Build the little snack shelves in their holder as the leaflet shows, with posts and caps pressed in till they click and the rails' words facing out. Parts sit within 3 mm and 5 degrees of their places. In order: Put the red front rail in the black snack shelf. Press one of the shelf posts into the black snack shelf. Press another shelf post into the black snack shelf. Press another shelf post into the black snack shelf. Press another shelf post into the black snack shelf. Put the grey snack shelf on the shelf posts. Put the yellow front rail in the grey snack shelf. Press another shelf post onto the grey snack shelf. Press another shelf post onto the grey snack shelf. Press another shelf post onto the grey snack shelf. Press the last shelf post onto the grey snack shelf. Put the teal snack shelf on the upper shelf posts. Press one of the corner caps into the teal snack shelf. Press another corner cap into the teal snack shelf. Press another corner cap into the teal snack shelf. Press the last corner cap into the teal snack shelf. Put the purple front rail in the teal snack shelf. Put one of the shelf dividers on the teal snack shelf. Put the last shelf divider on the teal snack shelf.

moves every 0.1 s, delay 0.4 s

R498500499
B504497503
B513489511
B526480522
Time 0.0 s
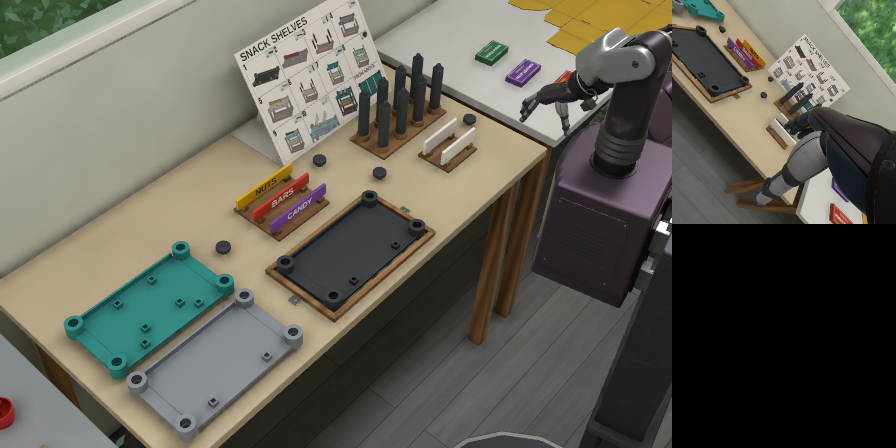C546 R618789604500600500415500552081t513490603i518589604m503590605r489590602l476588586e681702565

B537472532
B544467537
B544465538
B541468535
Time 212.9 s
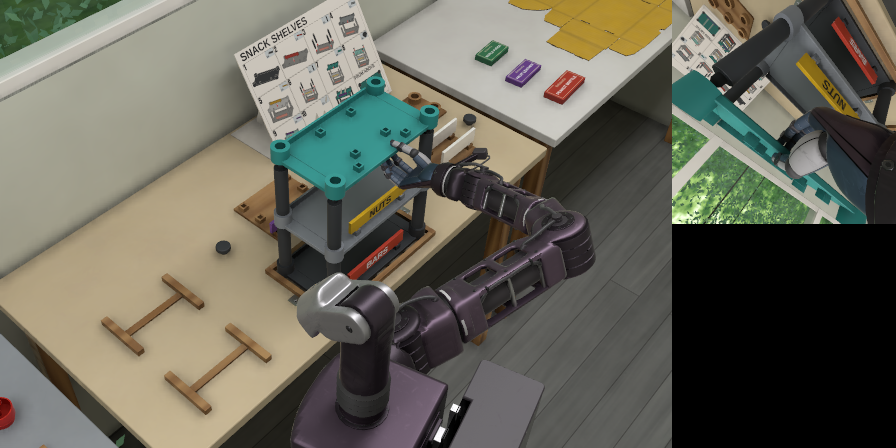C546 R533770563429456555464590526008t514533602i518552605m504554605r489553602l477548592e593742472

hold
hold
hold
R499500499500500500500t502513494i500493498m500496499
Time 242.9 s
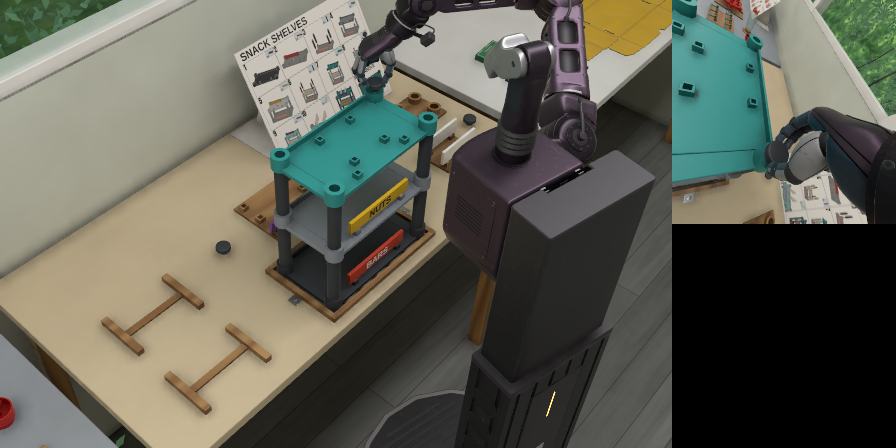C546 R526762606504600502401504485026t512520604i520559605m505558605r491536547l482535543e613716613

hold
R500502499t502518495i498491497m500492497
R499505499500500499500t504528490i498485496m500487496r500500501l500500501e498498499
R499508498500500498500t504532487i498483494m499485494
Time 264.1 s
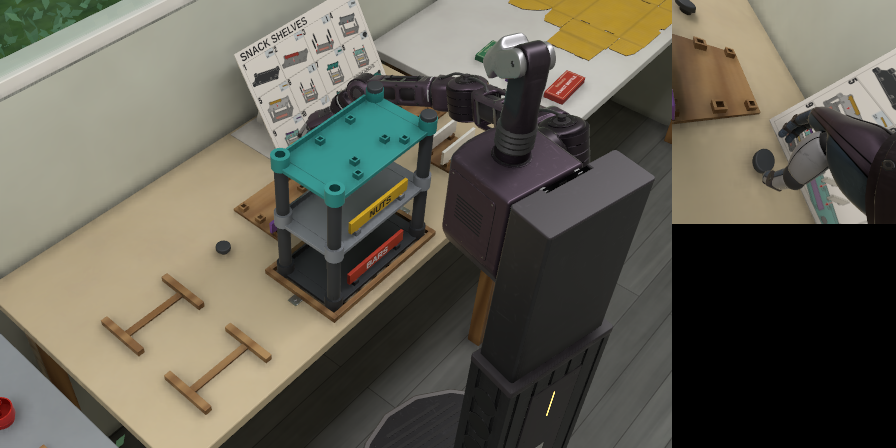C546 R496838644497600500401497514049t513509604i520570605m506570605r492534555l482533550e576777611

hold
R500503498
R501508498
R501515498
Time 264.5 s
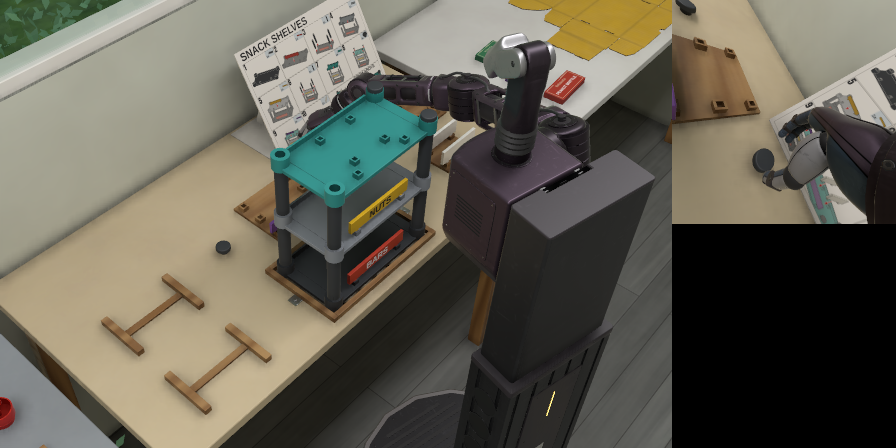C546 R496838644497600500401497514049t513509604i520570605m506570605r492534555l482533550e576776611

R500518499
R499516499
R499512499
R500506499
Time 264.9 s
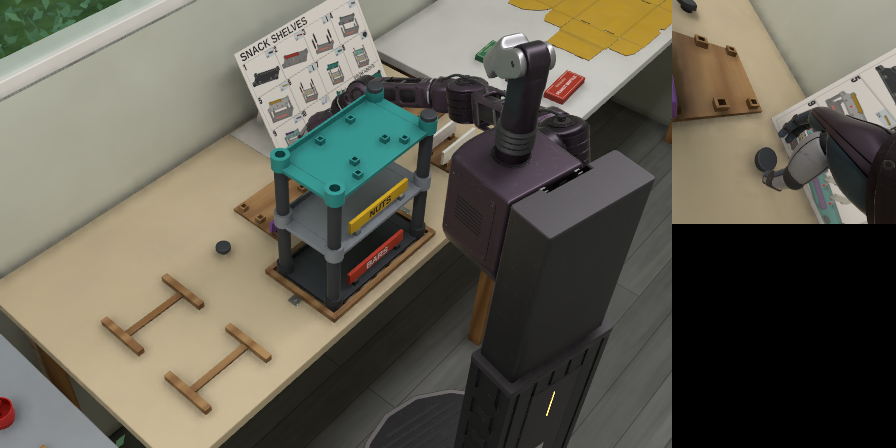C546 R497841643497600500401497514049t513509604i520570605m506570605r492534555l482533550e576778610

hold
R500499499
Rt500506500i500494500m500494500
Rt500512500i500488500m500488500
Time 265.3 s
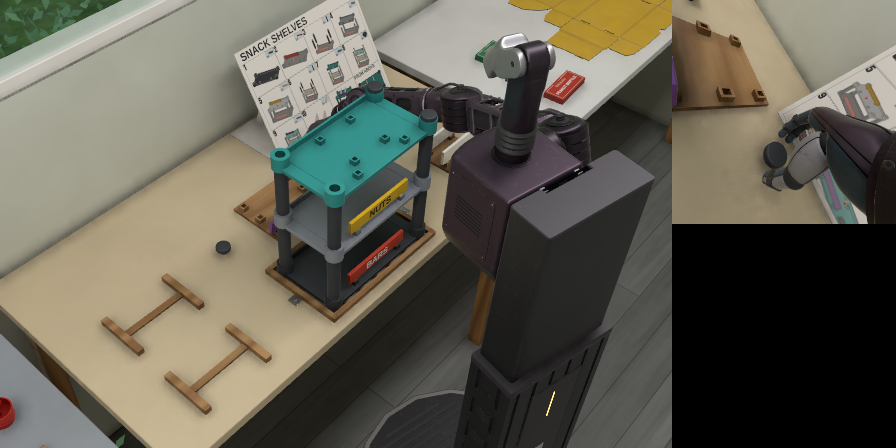C546 R496846643497600500401498514049t513509604i520570605m506570605r492534555l482533550e573782607

Rt500512500i500488500m500488500
Rt500511500i500489500m500489500
Rt500505500m500494500
Rt500502499i499498499m499498499
Rt501509498i499496499m499497498r500500498l500500499
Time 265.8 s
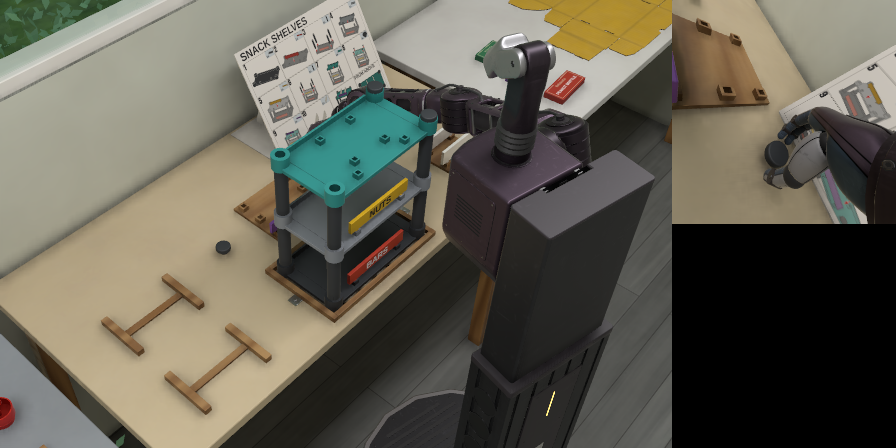C546 R496846644497600500401497514033t513516604i520562606m506562605r492534555l482533550e573782607

Rt501516496i499494498m499495497l500500498
Rr500500497
R500497499t501516496i499491498m500492498l500500498
R500495499r500500498l500500498
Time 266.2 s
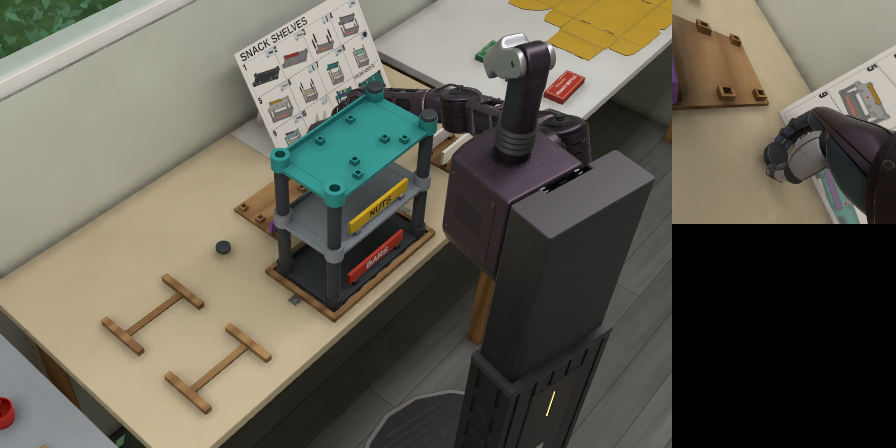C546 R496846644497600500401497514028t513517605i520558606m505558606r492534555l482533550e573782607

R500493499r500500498
R500493498r500500498l501501498
R500495498
Rr500500498l500500498
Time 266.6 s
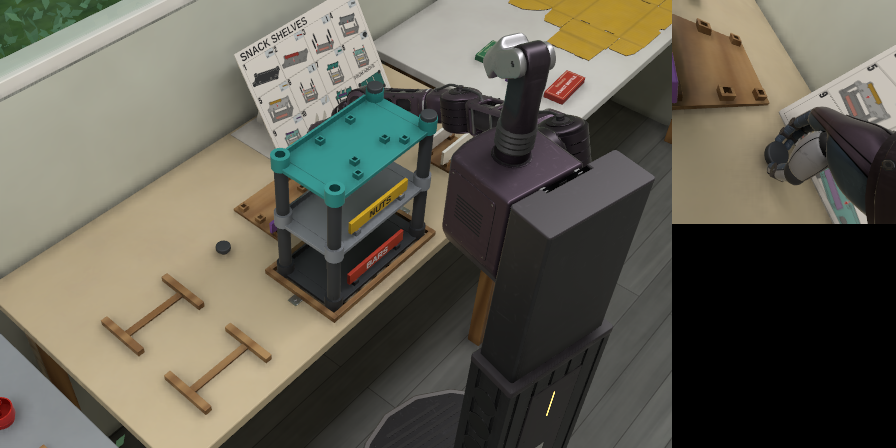C546 R496846644497600500401497513026t513519604i521558606m505557605r492534552l482533547e573781608

hold
hold
R500492499r499501498l500501499
R500483498
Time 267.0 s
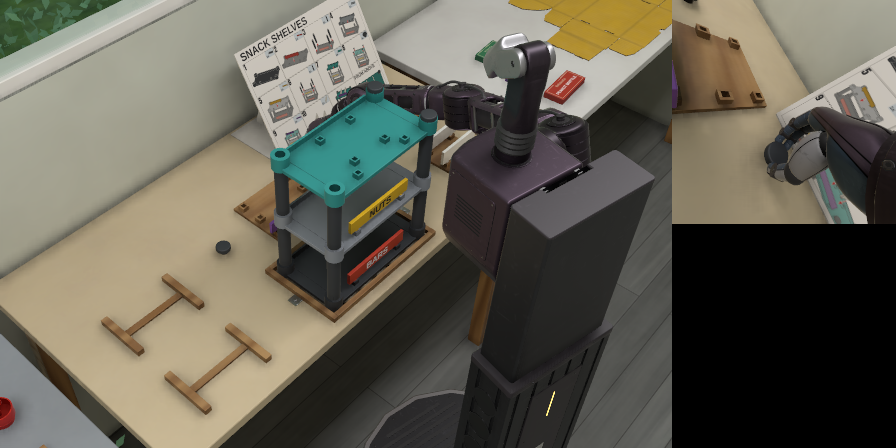C546 R497844643497600500401497514026t513519604i521557606m505557606r492534550l482534545e574780609

R500469498
R499458496500499500500
R499446494
R498442491e511464514
R498440487500499500500
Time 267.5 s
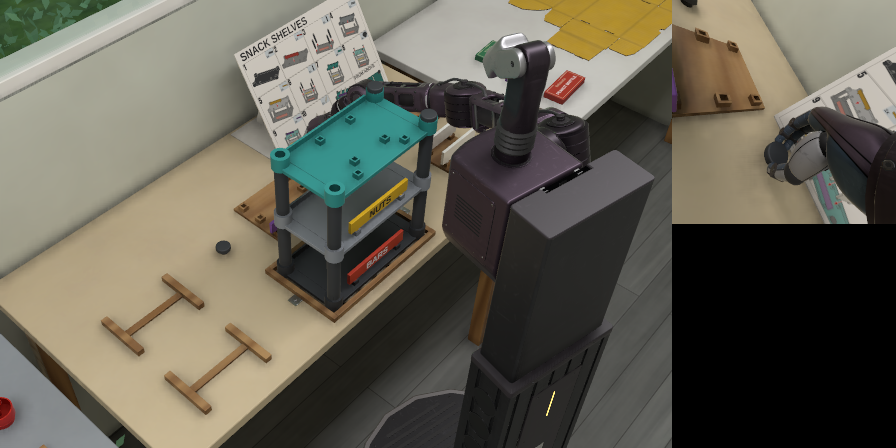C546 R497840643497600500401497514026t513519604i521557606m505557606r491535548l482535543e577777611

R497441484
R497441479
R496443475500499500500
R495446471500498500500
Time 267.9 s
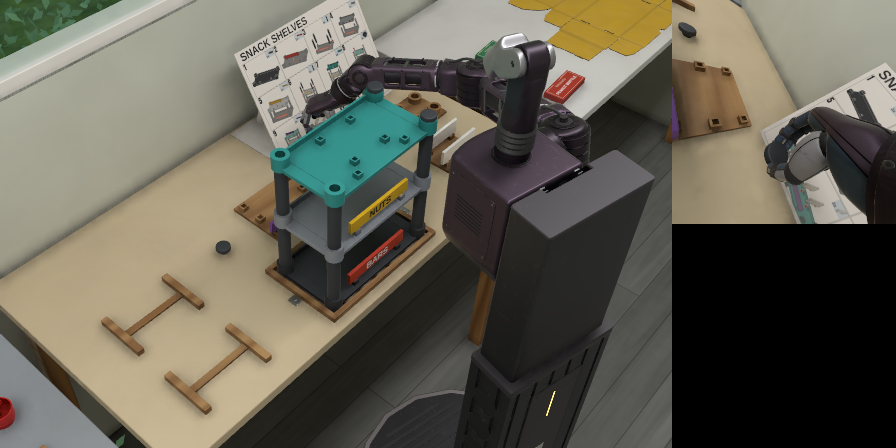C546 R496819641497600501401497513026t513519604i521557606m505557606r491535547l482535543e582764617

R495449467e500468499
R495452462500498500500
R496455457500498500500
R496460452499497500500
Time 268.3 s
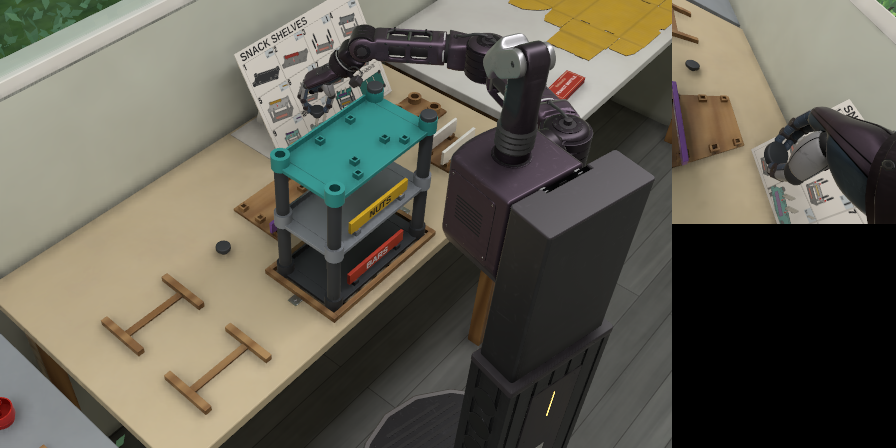C546 R495797633497600501401497511026t513519604i521557606m505557606r491535547l482535543e585752618

R496463449
R497468447500497499500e493474491
R499472444500497499500e492474490
R500476442500497500500e491476489
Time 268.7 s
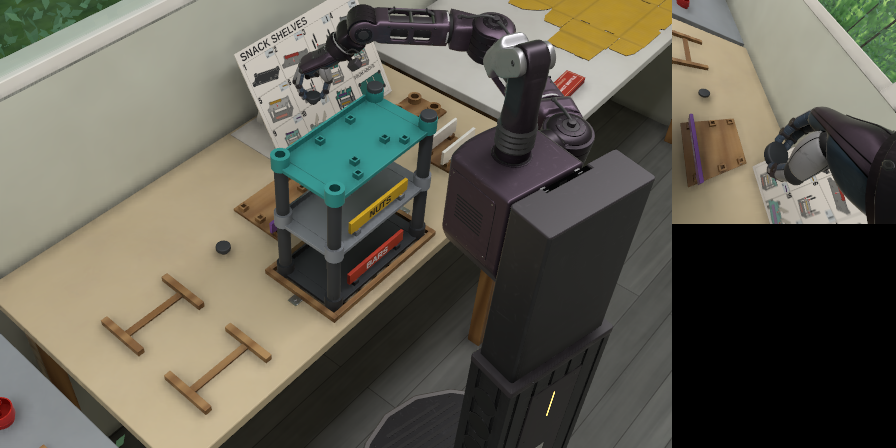C546 R493778619497600501400497509026t513519604i521557606m505557606r491535547l482535543e584740617

R501479441500497500500
R503483441500496500500
R504485439500496500500
R506488440500496500500
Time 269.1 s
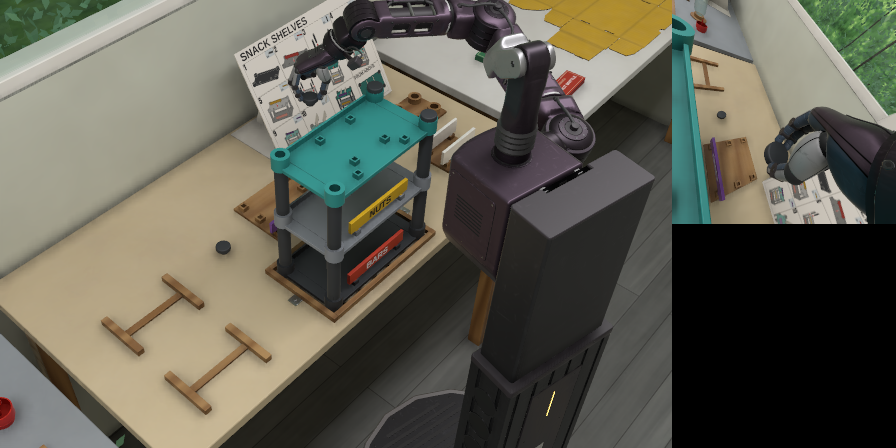C546 R492766598497600501400497505026t513519604i521557606m505557606r491535547l482535543e581731613

R508490439500497500500e485479482
R510492439500497500500e485479480
R511493439500496500500t502516496i498491497r500501499e484479478
R513495440500496500500e484482477
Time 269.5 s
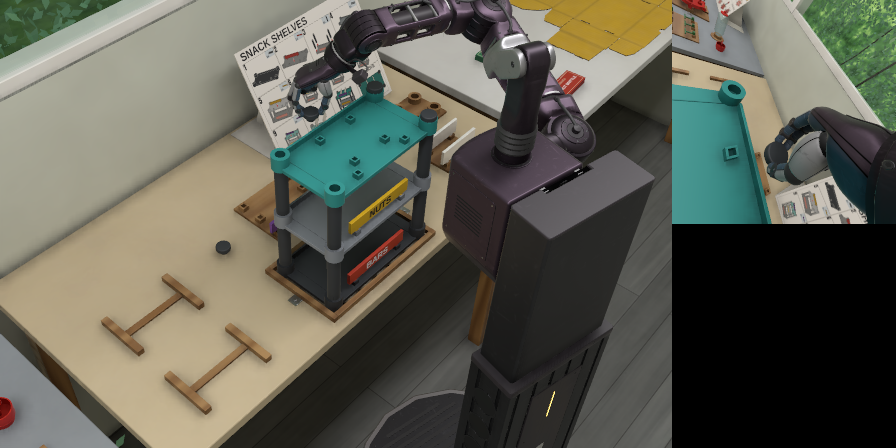C546 R494760575497600501400497501026t513519604i521557606m505557606r491535547l482535543e576723608

R515497442499496500500e485482476
R516500449
R514502459500497500500
R511504473
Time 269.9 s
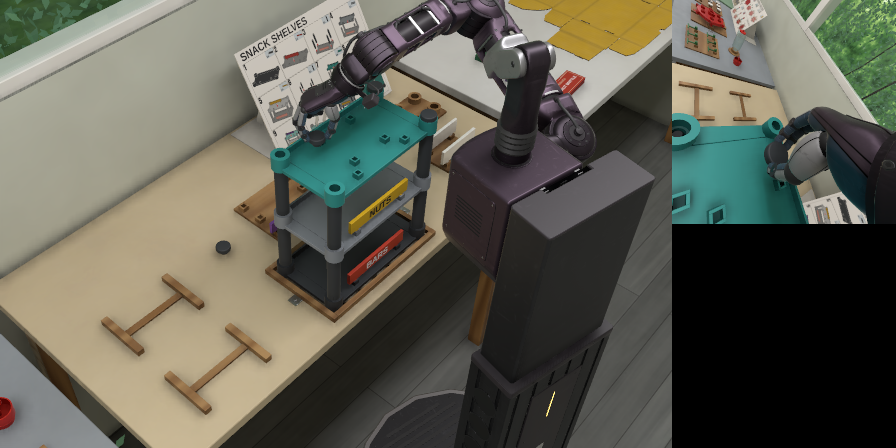C546 R497757552496600501400496496026t513519604i520557605m505557606r491535547l482535543e570715600

R507506484500498500500e498492491
R503505493e502491494
R501504497e504491495
R500502499e504493496
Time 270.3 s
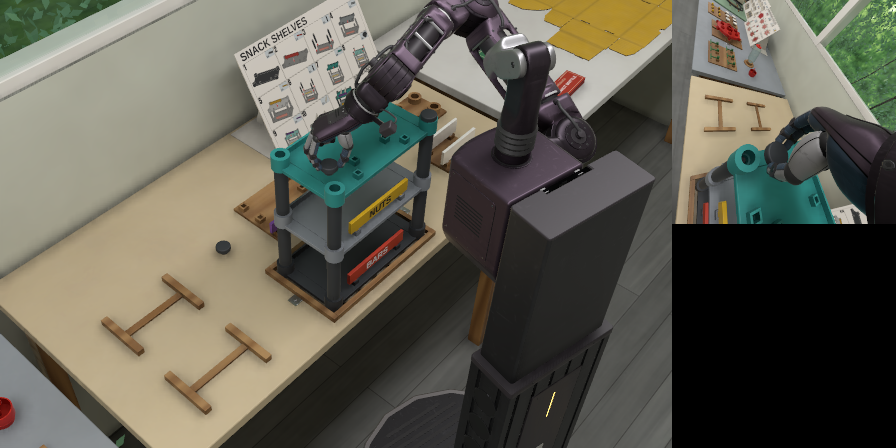C546 R503757533496600501400496492026t513519604i520557605m505557606r491536547l482535543e565710592

Re504493496
hold
hold
R500501499
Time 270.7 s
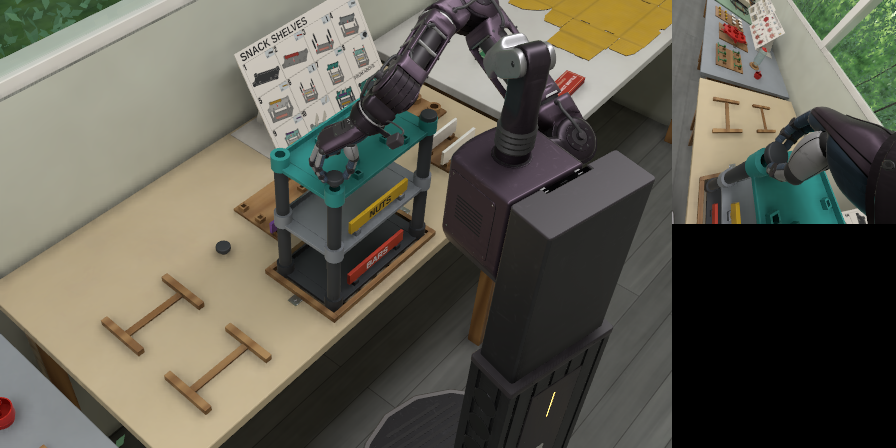C546 R505759531496600501400496491026t513519604i520557605m505557606r491536547l482535543e566707590

hold
hold
hold
hold
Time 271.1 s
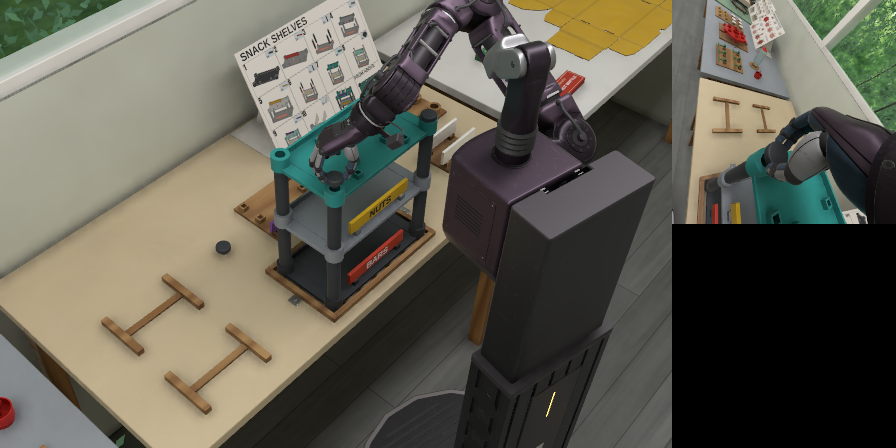C546 R505759531496600501400496491026t513519604i520557605m505557606r491536547l482535543e567706589

Rt501515496i499491498
hold
R500500500
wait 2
R500503500
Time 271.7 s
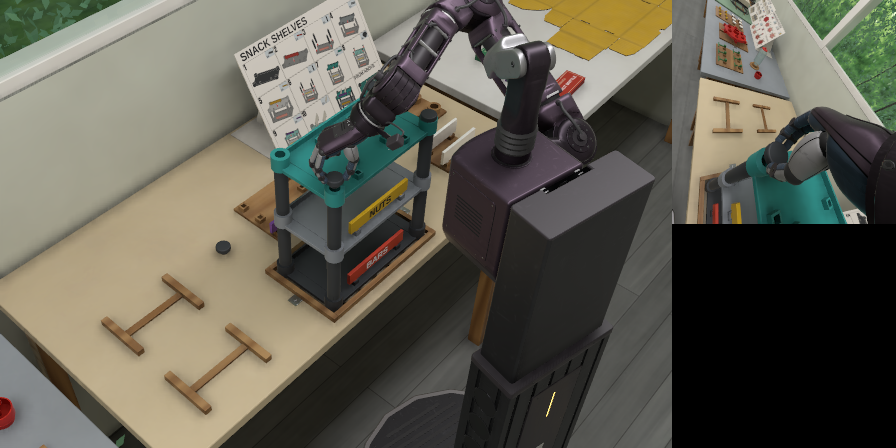C546 R505759531496600501400496491026t513519604i520557605m505557606r491536547l482535543e567706589

R500506500
R500508500e500499499
R500507500e502496497
R500504499e502496497
Re501498499
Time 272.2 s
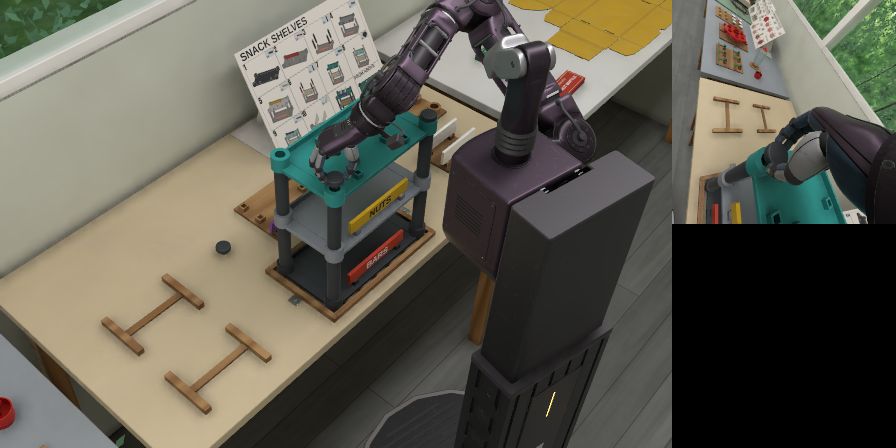C546 R505760531496600501400496491026t513519604i520557605m505557606r491536547l482535543e567706589

hold
hold
hold
R500505499500500499500t501524493i498487496m500489495
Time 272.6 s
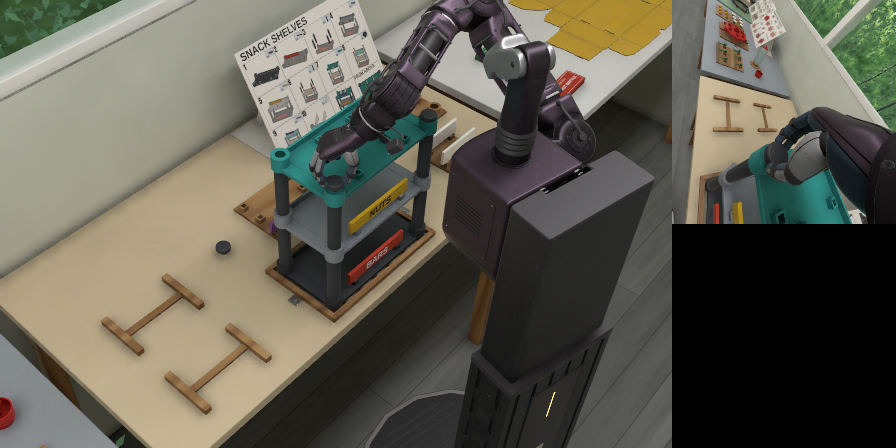C546 R505762531496600501400496491026t513519604i520557605m505557606r491536547l482535543e567705588

R500509499500500498500t502529490i498484495m500486494
R499512499500500498500t502530489
R499511500500500498500t503530489m499486494
Rt504530489m499486494
hold
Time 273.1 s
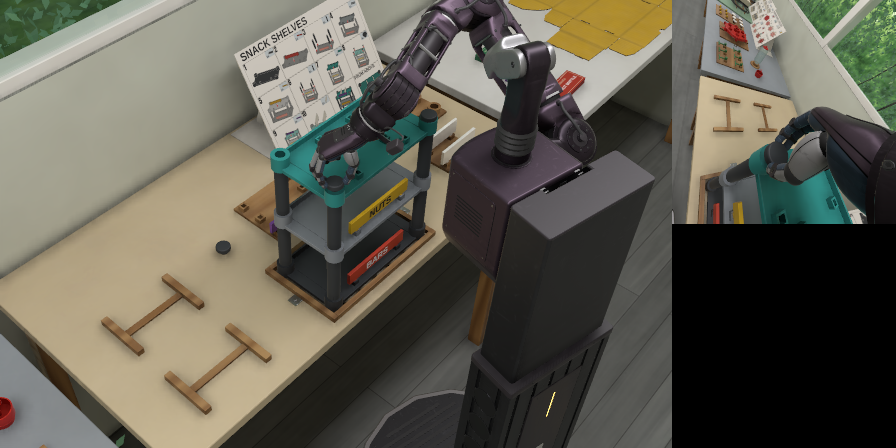C546 R505763531497600501400497491025t512519604i520557605m505557605r491536547l482535543e566706588

R500503500500500500500
R500498500500500502500
R500496500
R500495499
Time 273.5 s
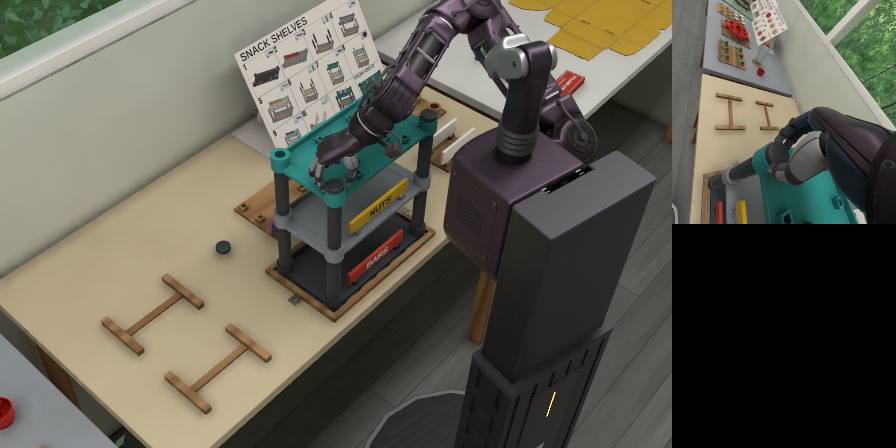C546 R505764531498600501400498491025t511519604i521556605m505557605r491536547l482535543e565706589

R500495499
hold
hold
hold
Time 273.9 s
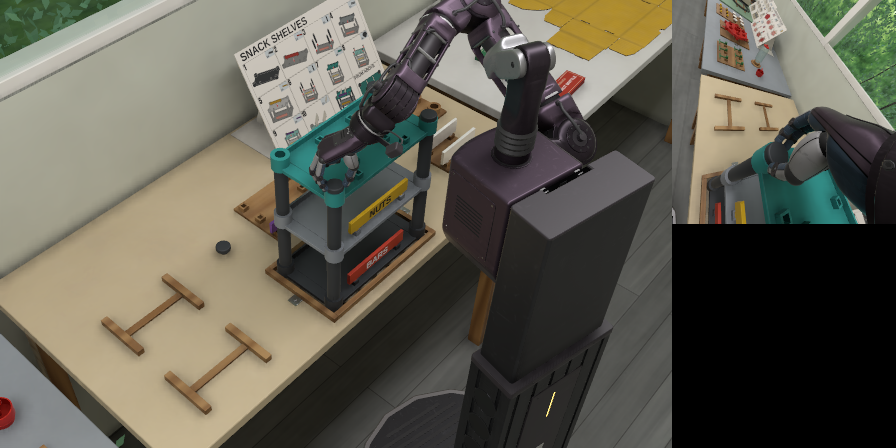C546 R505764531497600501400497491024t512520604i521556605m505557605r491536547l482535543e566706589

R500501499
R500503499t503523493i498488497m500488496
R500503499t501508499i499496499m500496499
Rt500499500i500501500m500501500
Rt500497500i500503500m500503500
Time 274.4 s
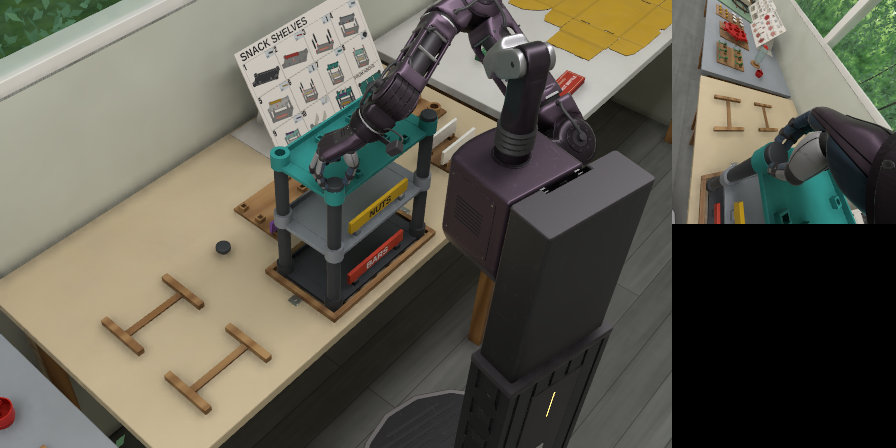C546 R505763531496600501400496491024t512520604i521556605m505557605r491536547l482535543e567706589

Rt500496500i500505500m500505500
Rt500493499i499509499m500509499r500500503l500500501
Rt501495500i499507500m500506500r500499503l500498505
Rt501498500i499504500m500503500r500498506
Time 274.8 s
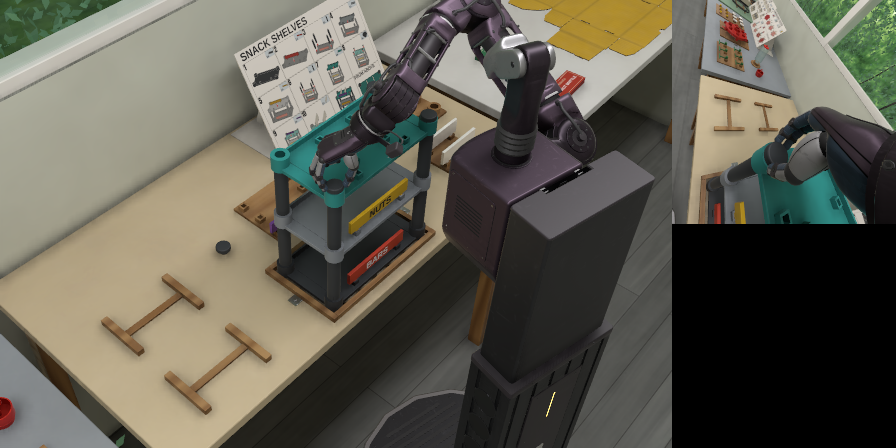C546 R505764531496600501400496491028t512518605i521558606m505558606r491536547l482535543e566706589

Rr500500504l500499502
R500495499i500499500r500500503l501500501
R500490500t500496500i500504500m500504500r500500502l501500501
R499482503i500504500r500499502
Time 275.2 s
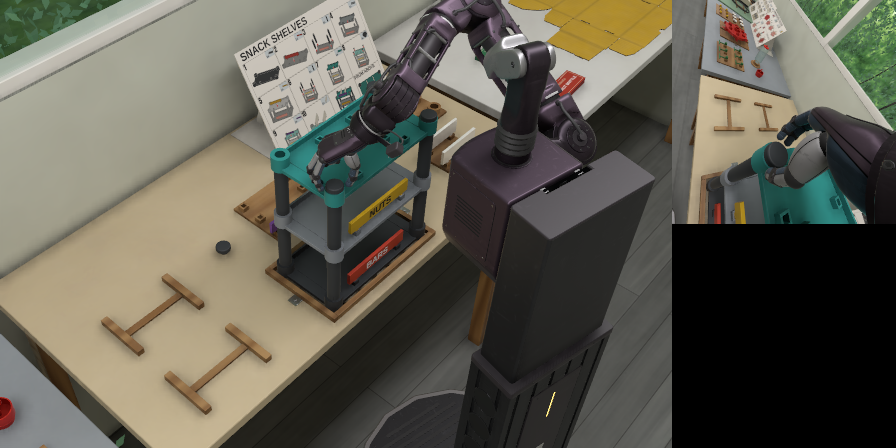C546 R505764531496600501400496491042t512512604i520566605m506566605r491535550l482533546e566706589

R498479507500499500500l500500501
R498481510r500500501l500500501
R498488510500499500500r500500501l500500501
R498495506l500500501
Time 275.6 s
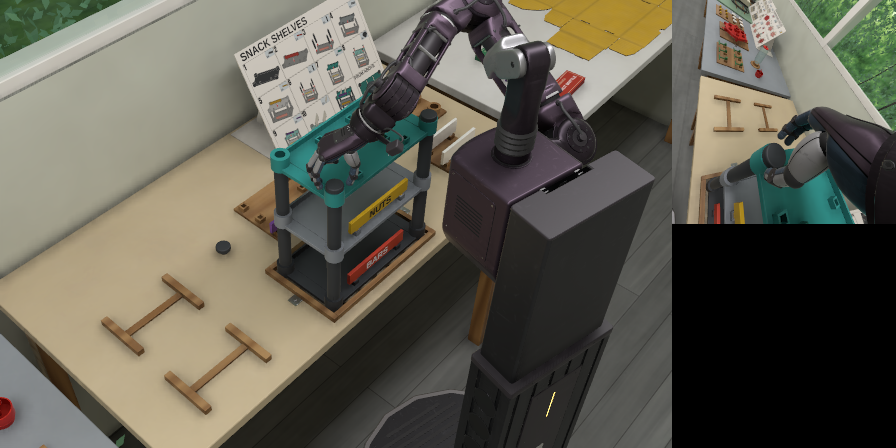C546 R505761531496600501400496491045t512511604i520568606m506568605r492534554l482533548e567705589

hold
hold
hold
B500502500
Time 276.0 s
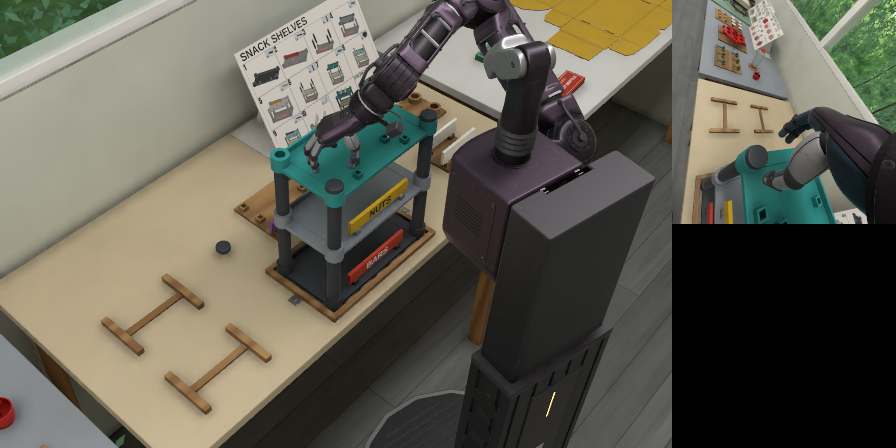C546 R504755535496600500401496490049t512508604i520570606m506570605r492534555l482533549e570705591

B498507501
B496515503
B494523505
B493531506
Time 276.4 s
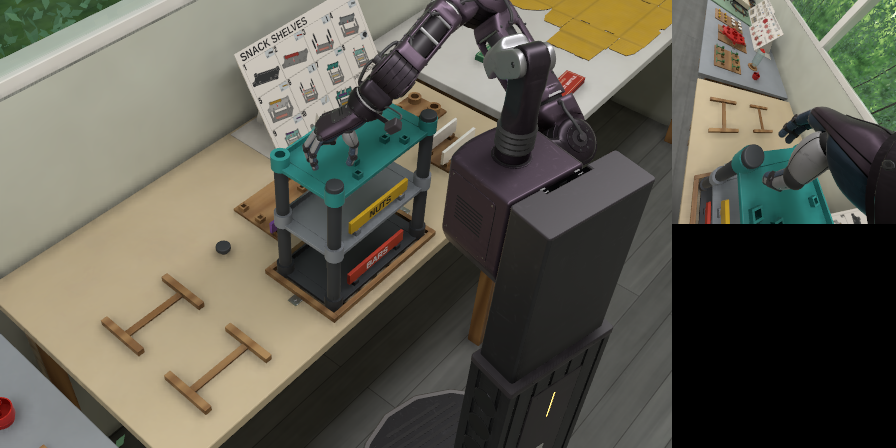C546 R504755535496600500401496490049t512508604i520570606m506570605r492534556l482533550e570705591

R498500497 B491539508
B489546509
B487552510
B486558511
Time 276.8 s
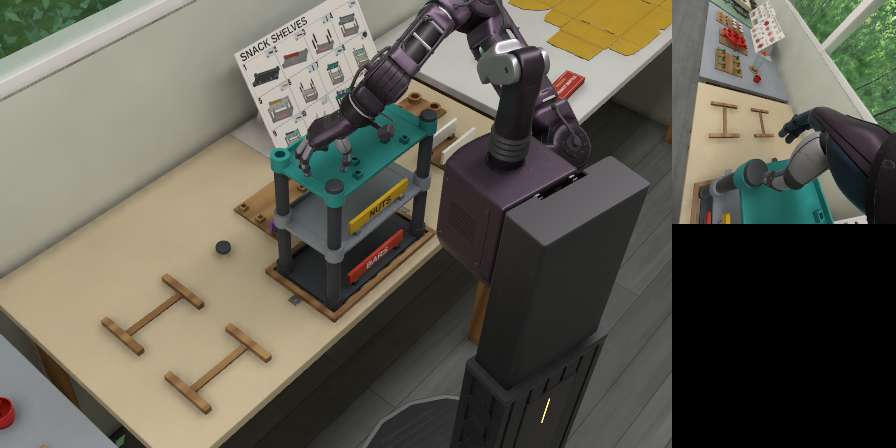C546 R498755528496600500401496489049t512508604i520570606m506570605r492534556l482533550e563705584

B485563512
B484566513
R500500499 B483570514
B483571514
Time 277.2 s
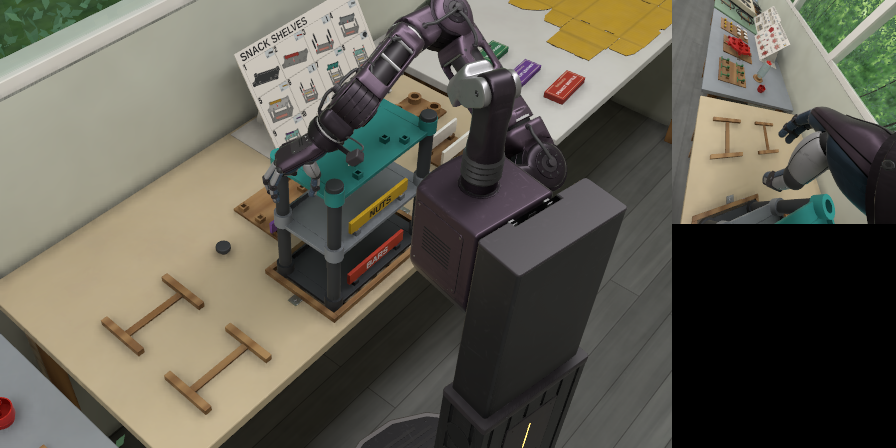C546 R483755509496600500401496486049t512508604i520570606m506570605r492534556l482533550e547705567

B482573514
B482572514
B482572514
B483570514
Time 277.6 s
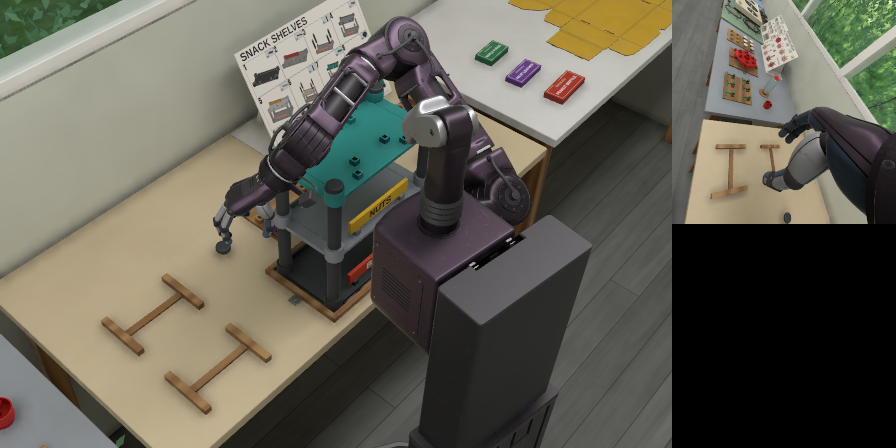C546 R464755483496600500402496482049t512508604i520570606m506570605r492534556l482533550e525705544

B483567513
B484565513
B486559511
B487555511
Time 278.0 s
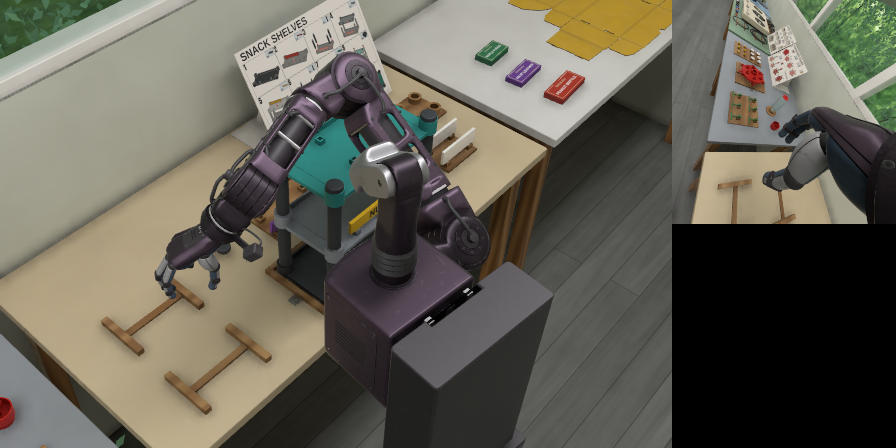C546 R445755454496600500402496478049t512508604i520570606m506570605r492534556l482533550e504705519

B488549509
B490542508
B492535507
B494527506
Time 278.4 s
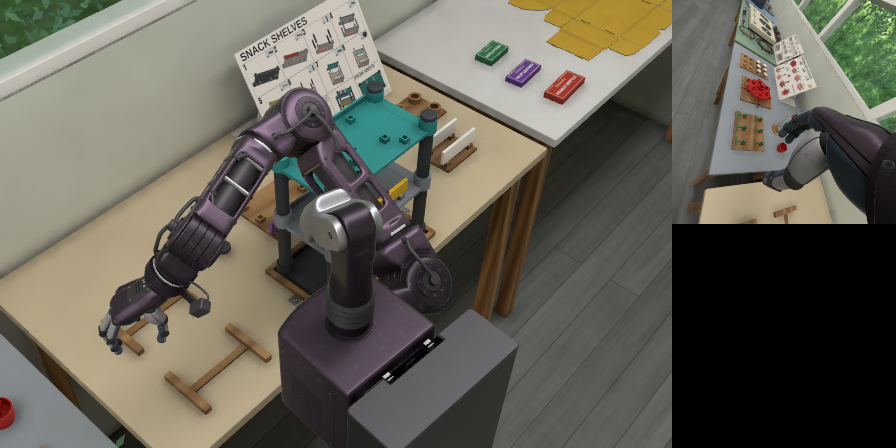C546 R429755430496600500403496475049t512508604i520570606m506570605r492534556l482533550e487705496

B495519504
B497510502
hold
hold
